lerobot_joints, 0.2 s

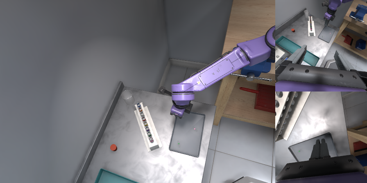R joints 94 54 70 95 63 82 26, 547 -278 62, 10 -1 -99, -13 -99 0, 5. L joints 159 43 25 133 -14 -18 136, 436 71 261, 30 -68 -67, -92 -38 -2, 94. Torso joints 768. Camera 440 69 884, 34 -42 -84, -92 -34 -20
{"right_j1.pos": 93.7, "right_j2.pos": 53.6, "right_j3.pos": 70.4, "right_j4.pos": 95.0, "right_j5.pos": 62.6, "right_j6.pos": 82.2, "right_j7.pos": 26.0, "right_grip.pos": 5, "left_j1.pos": 158.5, "left_j2.pos": 42.7, "left_j3.pos": 24.9, "left_j4.pos": 132.6, "left_j5.pos": -14.3, "left_j6.pos": -18.1, "left_j7.pos": 135.9, "left_grip.pos": 100, "t1.pos": 767.9}

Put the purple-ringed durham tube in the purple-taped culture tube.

{"right_j1.pos": 97.5, "right_j2.pos": 55.6, "right_j3.pos": 71.5, "right_j4.pos": 105.7, "right_j5.pos": 48.4, "right_j6.pos": 76.7, "right_j7.pos": 41.6, "right_grip.pos": 6, "left_j1.pos": 158.6, "left_j2.pos": 42.7, "left_j3.pos": 24.9, "left_j4.pos": 132.6, "left_j5.pos": -14.3, "left_j6.pos": -18.2, "left_j7.pos": 136.0, "left_grip.pos": 100, "t1.pos": 767.4}
